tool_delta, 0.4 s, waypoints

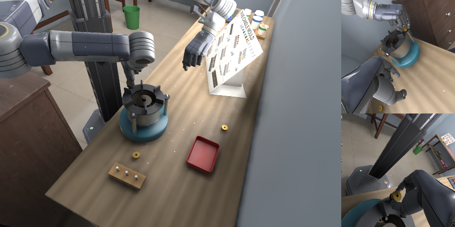R -107 480 534, 0 100 0, -40 0 92, 11, tips 15 29 124, 15 65 125, 7 45 63, -10 42 56, -22 42 51. L 125 457 636, 0 100 0, 66 0 75, 21, tips 15 -22 124, 15 -72 125, 6 -44 74, -10 -40 66, -21 -39 59. Base. Camera 649, 8 77 63, 100 -10 0

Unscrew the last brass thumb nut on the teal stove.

R500500500500500502500t500499500i500502500m500499501r500500500l501499500 L500500500500500500499t500500500i500500500m500500500r500500500l501500500 B500500500
